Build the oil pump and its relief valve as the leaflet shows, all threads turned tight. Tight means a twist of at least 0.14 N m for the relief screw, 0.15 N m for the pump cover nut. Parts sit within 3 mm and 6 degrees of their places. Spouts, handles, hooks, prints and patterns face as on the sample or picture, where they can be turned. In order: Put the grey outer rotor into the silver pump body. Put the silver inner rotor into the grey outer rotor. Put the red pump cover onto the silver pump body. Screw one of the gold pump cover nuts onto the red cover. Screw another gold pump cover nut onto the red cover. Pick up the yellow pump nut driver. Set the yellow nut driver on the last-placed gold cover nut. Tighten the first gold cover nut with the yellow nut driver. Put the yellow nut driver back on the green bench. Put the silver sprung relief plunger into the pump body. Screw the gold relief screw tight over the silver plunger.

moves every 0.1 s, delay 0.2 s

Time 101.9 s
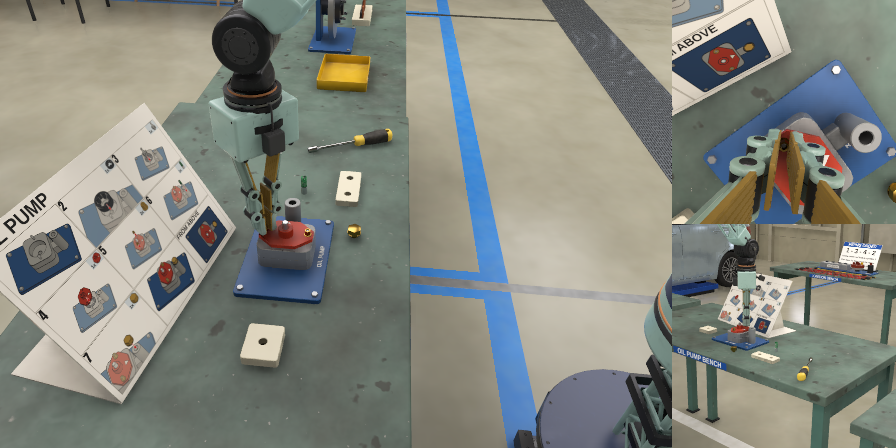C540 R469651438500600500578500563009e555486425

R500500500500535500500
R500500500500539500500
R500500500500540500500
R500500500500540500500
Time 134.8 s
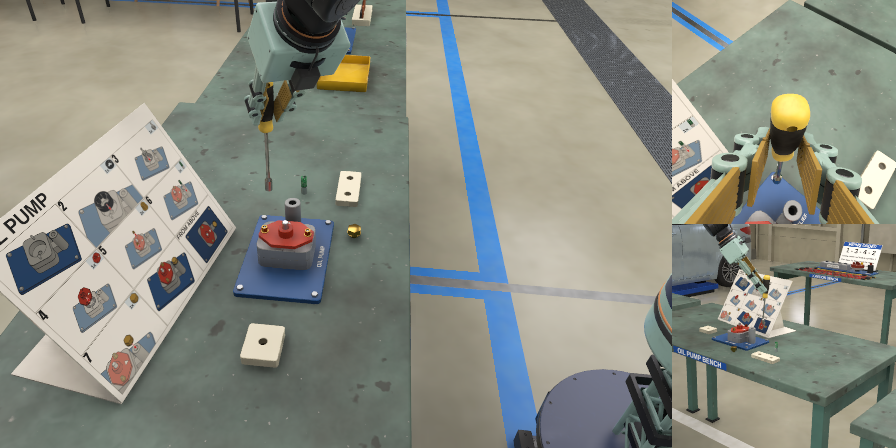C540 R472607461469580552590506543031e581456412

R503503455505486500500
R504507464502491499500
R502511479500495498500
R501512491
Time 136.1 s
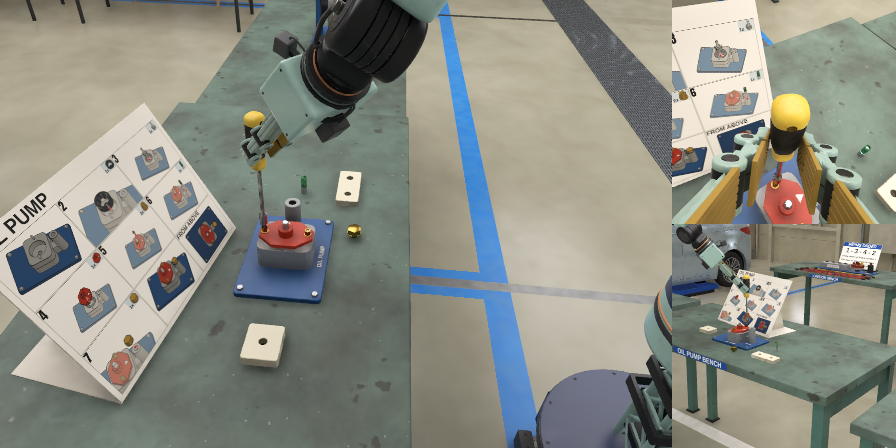C540 R472611434454574550573500568031e583455398

hold
hold
R500500499
R500501499
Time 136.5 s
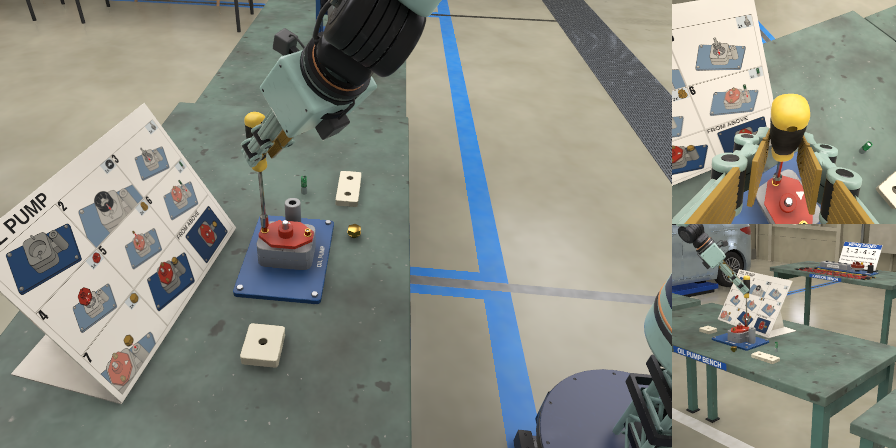C540 R472611435455575548573501568031e583455399

R500502499500501500500
R500502499500504500500
hold
R500501500501498500500
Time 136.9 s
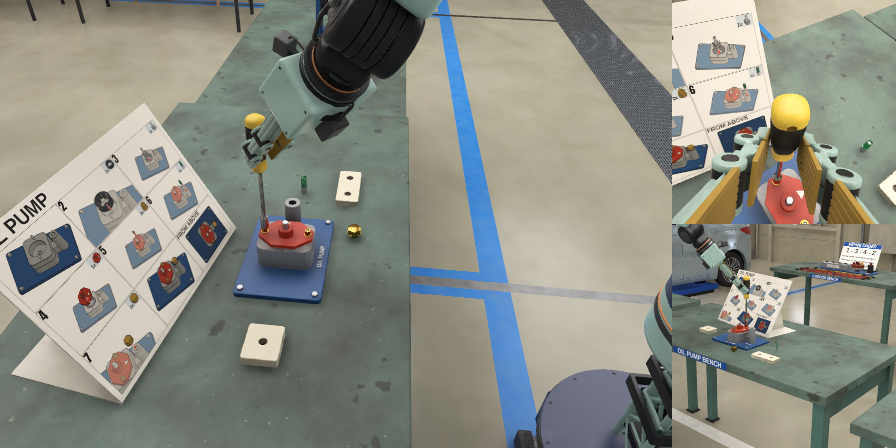C540 R472612435455575548574501567031e583455399

R501501502500495500500
R501501503499494500500
hold
R500500500500501500500
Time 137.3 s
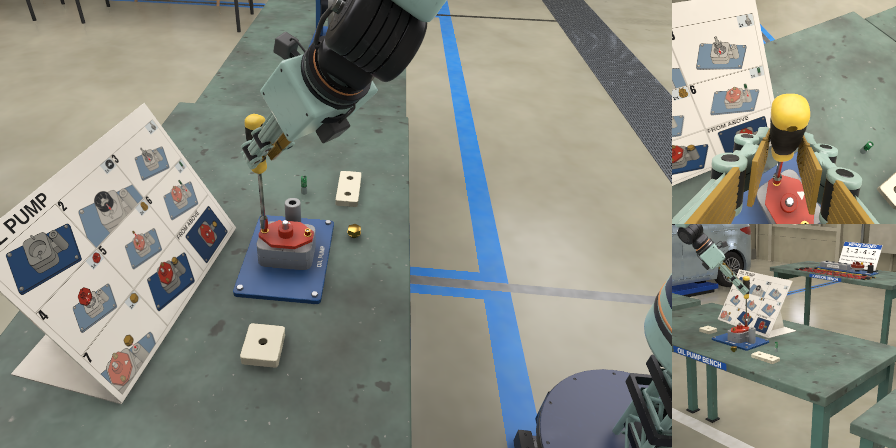C540 R472612435454575548573501569031e583455398

R500500498501504499500
hold
R501501499
R501503501
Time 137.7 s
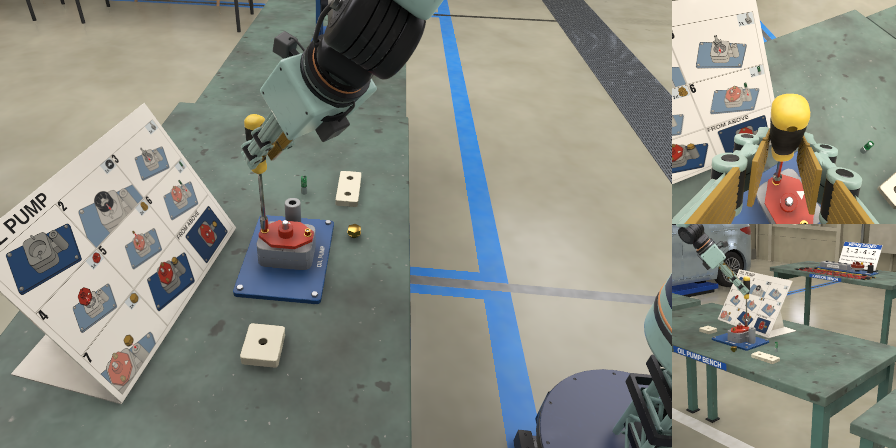C540 R472612435454575548573501568031e583455399

R500504501500500500500
R500504500
R501503500
R501501500
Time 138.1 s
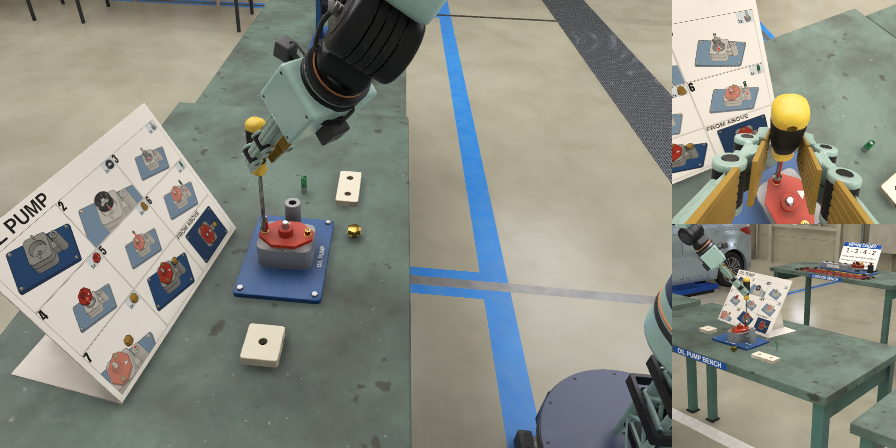C540 R472613435454575548573501568031e582456399

R500500500
hold
hold
R499499499500508500505
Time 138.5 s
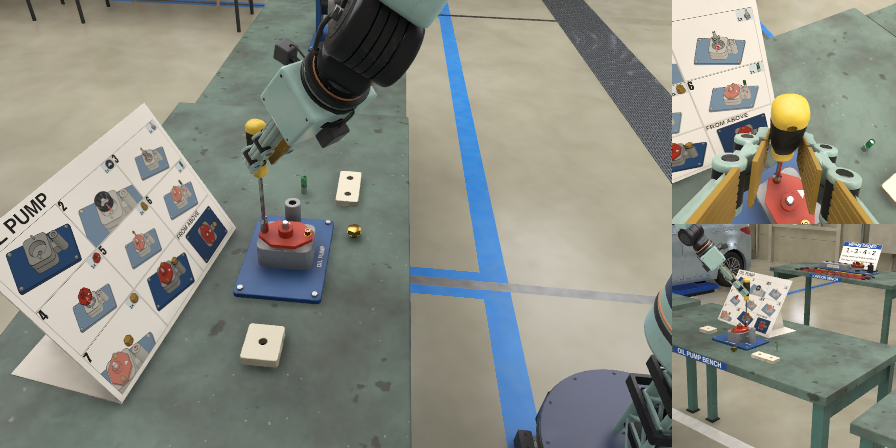C540 R472614435455575548573501568031e581456399

R498499499500516500500
R497499498501518500500
R498499499502518501500
R497499498501517502500
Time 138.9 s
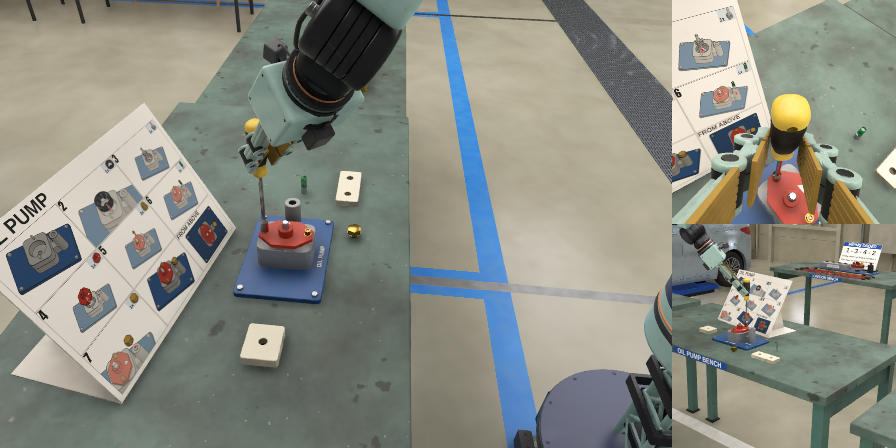C540 R472614434462576552581500558032e579459396

R497499499501517502500
R497499500501517502500
R497500499501518502500
R497500499501518502500
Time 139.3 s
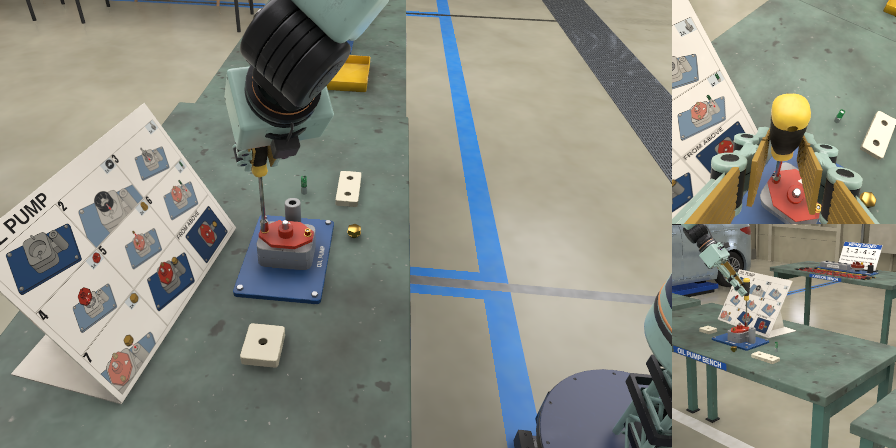C540 R471614434478575562594500534032e572466391

R497500500500518501500
R497500500500519501500
R497500501501519501500
R497500501501518501500
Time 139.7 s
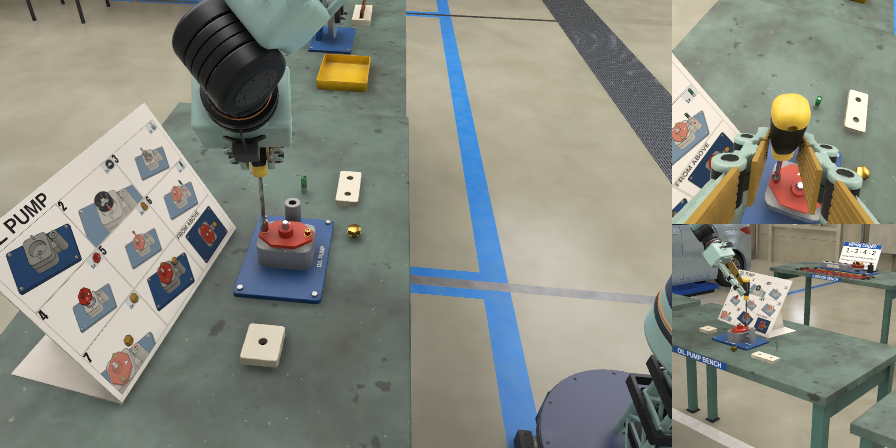C540 R470614433496575566600500506032e564475389

R497500501501517501500
R499500501500511501500
hold
R500500501500501501500
